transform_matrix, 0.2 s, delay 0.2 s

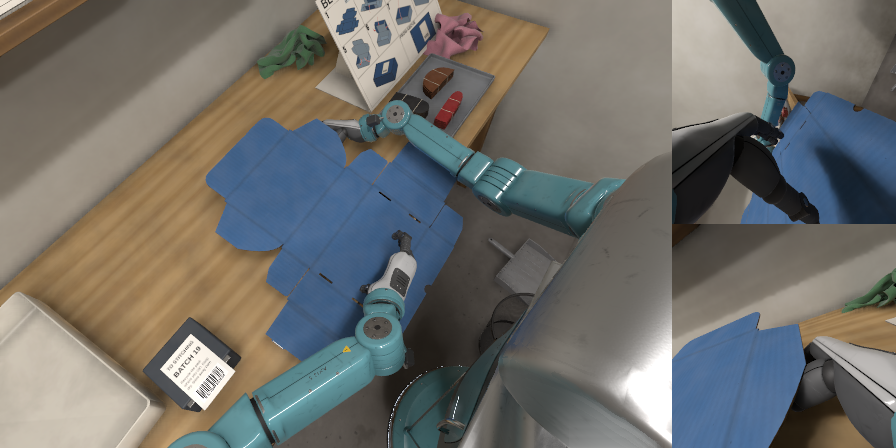R 681 -257 888, 20 88 -43, 98 -22 0, 0, tips 14 39 124, 21 48 125, 4 49 125. L 382 -100 919, 58 -28 -77, 8 95 -29, 96, tips 15 13 123, 21 -106 124, 4 -106 125. Base. Camera 229 172 1628, 35 -36 -87, -81 -58 -8
right matrix: 0.090 0.976 0.196 0.681 0.422 -0.216 0.880 -0.257 0.902 0.003 -0.432 0.888; gripper: 0.000; thumb: 0.014 0.039 0.124; index: 0.021 0.048 0.125; middle: 0.004 0.049 0.125
left matrix: -0.812 0.079 0.578 0.382 -0.106 0.954 -0.280 -0.100 -0.573 -0.289 -0.767 0.919; gripper: 0.096; thumb: 0.015 0.013 0.123; index: 0.021 -0.106 0.124; middle: 0.004 -0.106 0.125
base: 0.000 0.000 0.000

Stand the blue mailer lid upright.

right matrix: 0.087 0.976 0.197 0.681 0.420 -0.215 0.882 -0.257 0.903 0.006 -0.429 0.891; gripper: 0.001; thumb: 0.014 0.042 0.122; index: 0.021 0.049 0.125; middle: 0.004 0.050 0.125
left matrix: -0.646 0.043 0.762 0.434 -0.071 0.991 -0.116 -0.103 -0.760 -0.129 -0.637 0.899; thumb: 0.015 0.012 0.123
